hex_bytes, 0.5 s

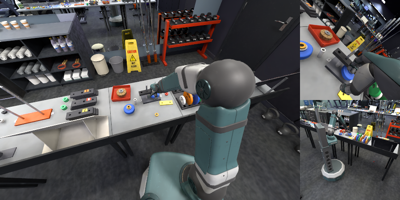R 29 615 510, 2 100 1, -31 0 95, 44, tips 15 17 124, 21 76 125, 4 77 125. Base. Head 11 53. Camera 1543, 0 79 61, 100 0 0

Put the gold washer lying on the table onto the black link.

83648EC127FD83383D897800800800800800800800800800800800800800800
